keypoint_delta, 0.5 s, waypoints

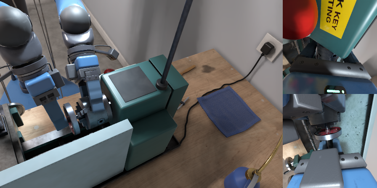R -123 480 283, 39 84 -38, 43 -53 -73, 22. L -51 483 329, 29 56 -77, 29 -82 -49, 81. Camera 682, 11 78 62, 99 -14 0

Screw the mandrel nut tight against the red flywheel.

R486554548536413391517381423 L500500500497509504504493495
